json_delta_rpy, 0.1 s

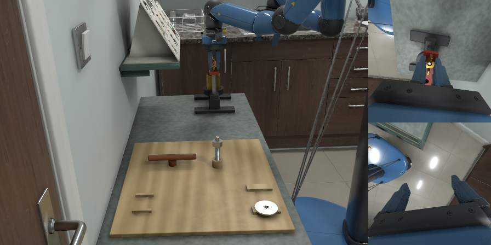R 306 -412 1031, 15 1 -99, 72 -69 11, 94. L 516 -83 998, 0 0 -100, 99 15 0, 19. Base. Camera 335 1396 1408, 19 -89 -40, -98 -19 -4

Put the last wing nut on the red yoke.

{"left": {"position": {"x": 0.3, "y": -0.4, "z": 0.0}, "rotation": {"roll": 0.0, "pitch": 0.0, "yaw": -11.7}, "grip": 0.12}}
